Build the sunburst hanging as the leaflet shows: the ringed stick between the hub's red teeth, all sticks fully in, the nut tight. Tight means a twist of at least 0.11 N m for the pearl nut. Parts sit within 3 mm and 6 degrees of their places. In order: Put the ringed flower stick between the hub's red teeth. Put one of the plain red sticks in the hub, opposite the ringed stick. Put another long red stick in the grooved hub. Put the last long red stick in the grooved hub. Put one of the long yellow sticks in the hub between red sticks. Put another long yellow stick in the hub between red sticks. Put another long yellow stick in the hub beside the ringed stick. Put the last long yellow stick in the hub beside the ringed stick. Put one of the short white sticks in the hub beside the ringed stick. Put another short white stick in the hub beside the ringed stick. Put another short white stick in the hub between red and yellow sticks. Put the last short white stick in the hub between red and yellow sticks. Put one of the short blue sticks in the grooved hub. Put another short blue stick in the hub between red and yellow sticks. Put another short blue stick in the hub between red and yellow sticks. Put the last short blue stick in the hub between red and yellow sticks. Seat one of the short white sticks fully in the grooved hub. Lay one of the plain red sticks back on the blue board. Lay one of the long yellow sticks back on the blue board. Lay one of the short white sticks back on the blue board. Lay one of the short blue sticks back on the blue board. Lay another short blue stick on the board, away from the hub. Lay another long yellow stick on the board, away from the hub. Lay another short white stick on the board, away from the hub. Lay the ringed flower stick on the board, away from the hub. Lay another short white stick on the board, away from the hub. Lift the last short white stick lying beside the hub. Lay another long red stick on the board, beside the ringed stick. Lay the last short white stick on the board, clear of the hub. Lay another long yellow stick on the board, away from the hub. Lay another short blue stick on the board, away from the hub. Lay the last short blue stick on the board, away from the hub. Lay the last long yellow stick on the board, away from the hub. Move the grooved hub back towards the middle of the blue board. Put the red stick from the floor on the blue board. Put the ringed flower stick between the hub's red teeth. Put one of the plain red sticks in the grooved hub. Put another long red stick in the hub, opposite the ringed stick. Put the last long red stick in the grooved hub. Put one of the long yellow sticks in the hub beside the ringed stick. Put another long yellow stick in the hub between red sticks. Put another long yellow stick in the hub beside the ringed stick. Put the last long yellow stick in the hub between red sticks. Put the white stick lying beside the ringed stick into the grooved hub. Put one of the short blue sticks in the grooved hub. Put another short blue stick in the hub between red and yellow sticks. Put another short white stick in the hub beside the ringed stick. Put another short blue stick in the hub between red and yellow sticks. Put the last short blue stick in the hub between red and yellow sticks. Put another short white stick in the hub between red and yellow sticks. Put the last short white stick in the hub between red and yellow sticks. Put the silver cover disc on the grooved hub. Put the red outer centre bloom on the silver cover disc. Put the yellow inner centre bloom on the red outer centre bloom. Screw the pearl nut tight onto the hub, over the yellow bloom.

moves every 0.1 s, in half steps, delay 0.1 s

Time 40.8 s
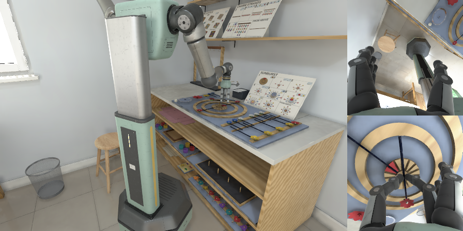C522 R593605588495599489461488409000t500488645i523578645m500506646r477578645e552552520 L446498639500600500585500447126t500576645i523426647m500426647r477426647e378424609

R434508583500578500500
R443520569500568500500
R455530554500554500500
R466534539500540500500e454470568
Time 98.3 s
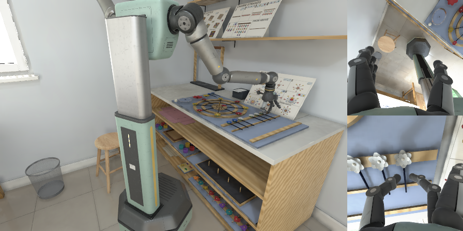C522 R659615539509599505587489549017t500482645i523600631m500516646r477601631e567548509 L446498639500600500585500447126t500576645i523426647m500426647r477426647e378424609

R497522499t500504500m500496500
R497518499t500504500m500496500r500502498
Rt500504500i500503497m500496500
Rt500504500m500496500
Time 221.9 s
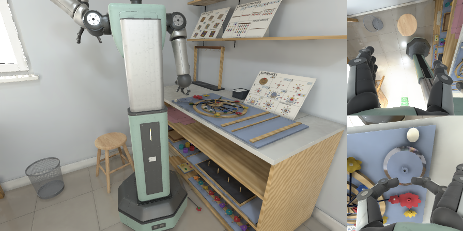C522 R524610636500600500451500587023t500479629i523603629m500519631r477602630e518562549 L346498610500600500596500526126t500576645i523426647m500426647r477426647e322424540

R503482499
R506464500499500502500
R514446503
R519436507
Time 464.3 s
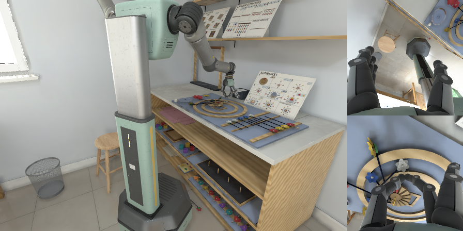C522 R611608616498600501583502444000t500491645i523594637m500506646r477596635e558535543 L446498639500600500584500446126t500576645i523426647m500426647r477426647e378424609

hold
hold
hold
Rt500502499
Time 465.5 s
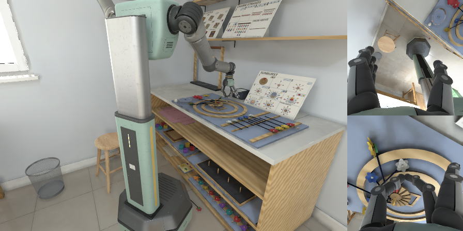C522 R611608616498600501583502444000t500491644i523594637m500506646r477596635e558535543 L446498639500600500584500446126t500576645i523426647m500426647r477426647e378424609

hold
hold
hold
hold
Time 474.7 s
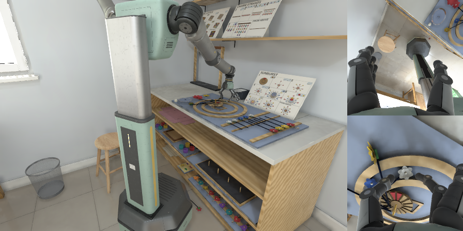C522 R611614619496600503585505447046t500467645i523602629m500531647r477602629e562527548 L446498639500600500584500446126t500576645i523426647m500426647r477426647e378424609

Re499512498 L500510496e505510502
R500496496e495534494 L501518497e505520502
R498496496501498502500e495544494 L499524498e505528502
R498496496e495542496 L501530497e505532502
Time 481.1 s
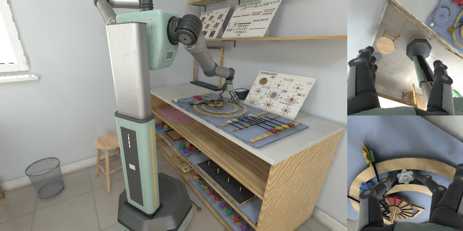C522 R611619619496600503585505447046t500467645i523602629m500531647r477602629e559544546 L446511639500600500584500446126t500576645i523426647m500426647r477426647e378437609

hold
Rm500503501
hold
hold
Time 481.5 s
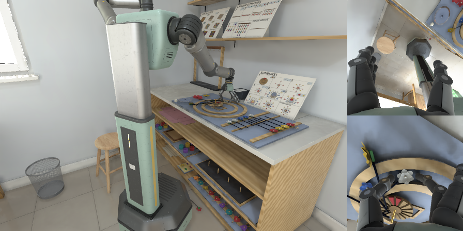C522 R611619619496600503585505447046t500467645i523602629m500531647r477602629e559544546 L446511639500600500584500446126t500576645i523426647m500426647r477426647e378437609

hold
hold
hold
hold
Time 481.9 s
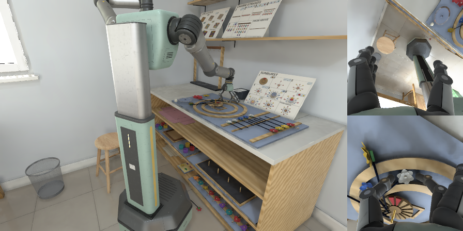C522 R611619619496600503585505447046t500467645i523602629m500531647r477602629e559544546 L446511639500600500584500446126t500576645i523426647m500426647r477426647e378437609

hold
hold
hold
hold
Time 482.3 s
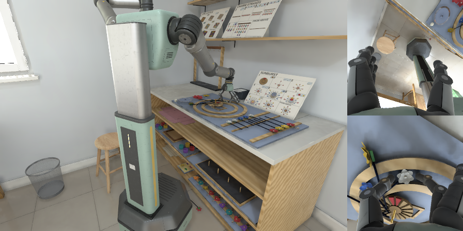C522 R611619619496600503585505447046t500467645i523602629m500531647r477602629e559544546 L446511639500600500584500446126t500576645i523426647m500426647r477426647e378437609

hold
hold
hold
Rm500503500
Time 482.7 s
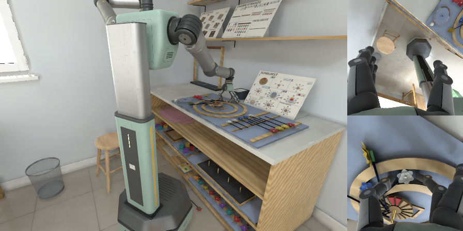C522 R611619619496600503585505447046t500467645i523602629m500531647r477602629e559544546 L446511639500600500584500446126t500576645i523426647m500426647r477426647e378437609

hold
hold
hold
Rm500503501
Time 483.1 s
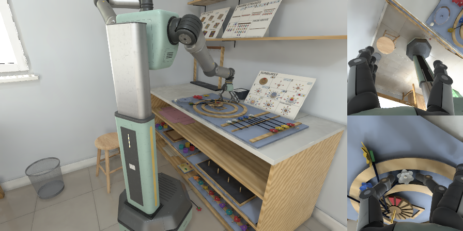C522 R611619619496600503585505447046t500467645i523602629m500531646r477602629e559544546 L446511639500600500584500446126t500576645i523426647m500426647r477426647e378437609

hold
hold
hold
hold
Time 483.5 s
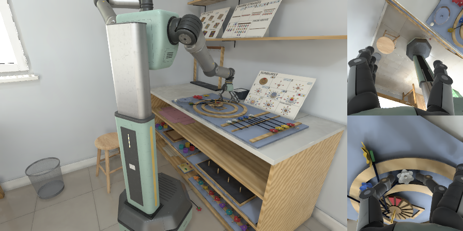C522 R611619619496600503585505447046t500467645i523602629m500531646r477602629e559544546 L446511639500600500584500446126t500576645i523426647m500426647r477426647e378437609

hold
hold
hold
hold
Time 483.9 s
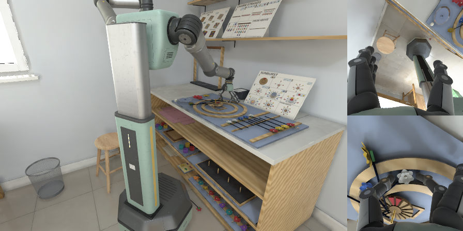C522 R611619619496600503585505447046t500467645i523602629m500531646r477602629e559544546 L446511639500600500584500446126t500576645i523426647m500426647r477426647e378437609

Rm500503502
Rm500502501
Rt500504500m500497501
R500500496t500505500m500495500
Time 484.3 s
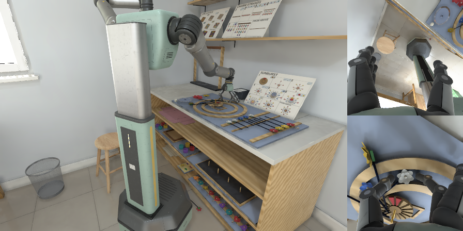C522 R611619619496600503585505447046t500467645i523602629m500531647r477602629e559544546 L446511639500600500584500446126t500576645i523426647m500426647r477426647e378437609

hold
Rt500505500m500494500
Rt500505500m500494500
Rt500505500
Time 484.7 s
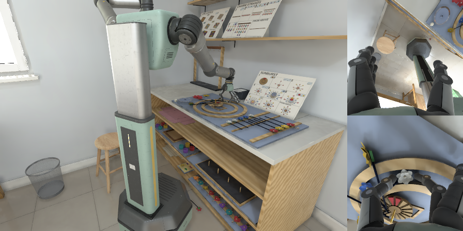C522 R611619619496600503585505447036t500473645i523602629m500526647r477602629e560544546 L447511639500600500584500446126t500576645i523426647m500426647r477426647e378437609

Rt500501500m500498500
Rt500503499i500498502m500493498r500498502
Rt500504498i500495504m500491497r500494505
Rt500505498i500494505m500490497
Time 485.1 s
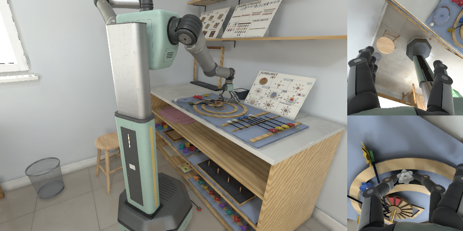C522 R611619619496600503585505447034t500474645i523602630m500526647r477602630e560544546 L446511639500600500584500446126t500576645i523426647m500426647r477426647e378437609

Rt500505499i500494505r500494505
Ri500494505m500492498r500494505
Ri500493505m500495499r500494505
Rt500504499i500493505r500496503
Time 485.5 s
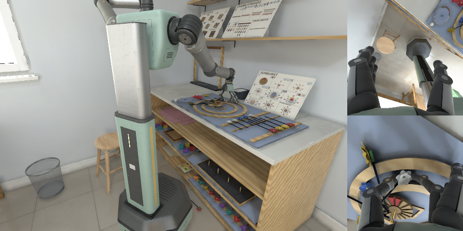C522 R611619619496600503585505447029t500476644i523595635m500522646r477595636e559544546 L446511639500600500584500446126t500576645i523426647m500426647r477426647e378437609

Ri500493504r500499501
Rt500504499i500493504m500495499
hold
hold
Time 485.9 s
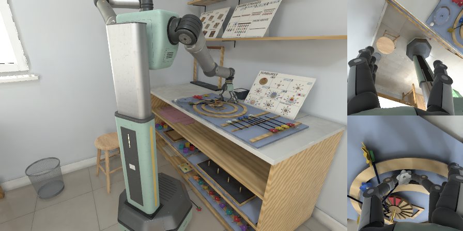C522 R611618619496600503585505447027t500476644i523592637m500521645r477592638e559544546 L446511639500600500584500446126t500576645i523426647m500426647r477426647e378437609

hold
hold
hold
hold
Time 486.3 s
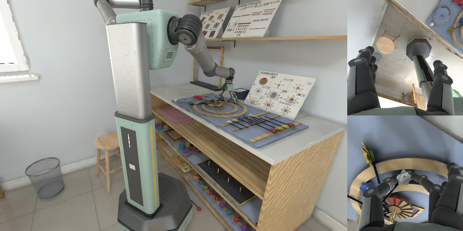C522 R611618619496600503585505447026t500477644i523591638m500520645r477592638e559544546 L446511639500600500584500446126t500576645i523426647m500426647r477426647e378437609

hold
hold
hold
hold
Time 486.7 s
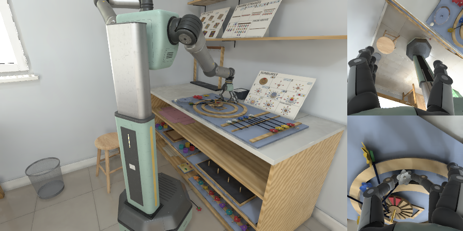C522 R611618619496600503585505447026t500477644i523591638m500520645r477592638e559544546 L446511639500600500584500446126t500576645i523426647m500426647r477426647e378437609

hold
hold
hold
hold
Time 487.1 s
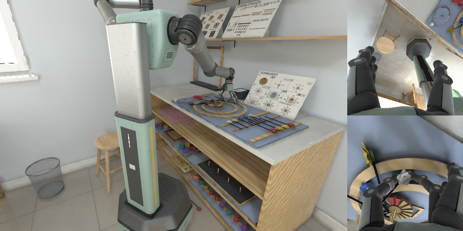C522 R611618619496600503585505447026t500477644i523591638m500520645r477592638e559544546 L446511639500600500584500446126t500576645i523426647m500426647r477426647e378437609

hold
R498502496501494502500
R498502496501488502500
R497500495501482502500
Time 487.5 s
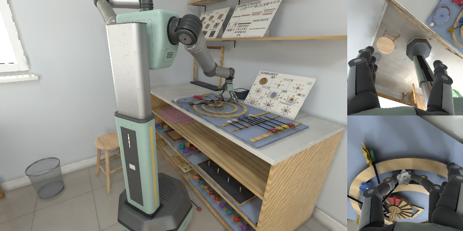C522 R611618619496600503587505451026t500477644i523590638m500520645r477592638e560544546 L446511639500600500584500446126t500576645i523426647m500426647r477426647e378437609

R497500495501474502500t500504499i500496503
R500500496501470502500
R500500496500470500500i500497502
R500502496500474500500
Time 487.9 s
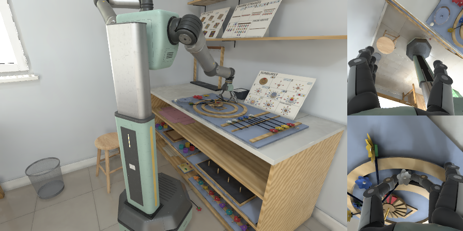C522 R611618619496600502594505467025t500477644i523586641m500520645r477593637e561542546 L446511639500600500584500446126t500576645i523426647m500426647r477426647e378437609

R501500497501480502500
R501498497501488502500
R500494496
R500490496m500495499
